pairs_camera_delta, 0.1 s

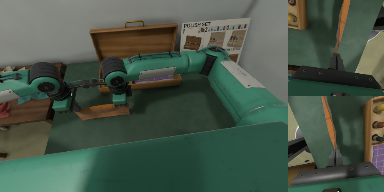R -93 33 559, -1 52 85, -11 -85 52, 2. L -295 56 545, -1 53 85, 13 84 -53, 3. Base. Head -8 58. Camera 1414, 0 -53 -85

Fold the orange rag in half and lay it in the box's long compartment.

R: position x=+25 y=-8 z=+5 rotation rx=+0.0 ry=-0.2 rz=-0.4 grip=-2 | L: position x=+26 y=-7 z=+4 rotation rx=+0.0 ry=+0.1 rz=-0.1 grip=+3 | base forward=+0 left=+0 turn_left=+0.0 | head pan=-0.1 tilt=+0.0
